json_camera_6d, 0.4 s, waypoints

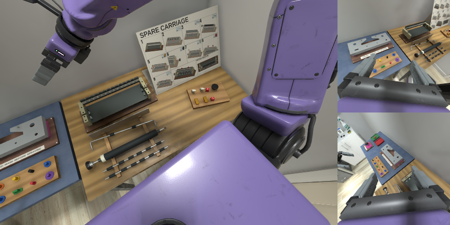R -309 -122 393, -78 38 50, -1 -81 59, 94. L -557 275 336, 8 -48 87, 99 14 -1, 94. Base. Head -36 63. Camera 1498, 0 -46 -89
{"right": {"position": [-0.309, -0.122, 0.393], "rotation": [-0.629, -0.452, -0.632, -0.009, -0.809, 0.588], "gripper": 0.094}, "left": {"position": [-0.557, 0.275, 0.336], "rotation": [0.117, -0.865, -0.488, 0.990, 0.142, -0.014], "gripper": 0.094}, "base": [0.000, 0.000, 0.000], "head": [-0.628, 1.096]}

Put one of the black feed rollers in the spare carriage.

{"right": {"position": [-0.371, -0.020, 0.447], "rotation": [-0.501, -0.509, -0.700, 0.130, -0.844, 0.521], "gripper": 0.094}, "left": {"position": [-0.557, 0.275, 0.336], "rotation": [0.117, -0.865, -0.488, 0.990, 0.142, -0.015], "gripper": 0.094}, "base": [0.000, 0.000, 0.000], "head": [-0.628, 1.096]}
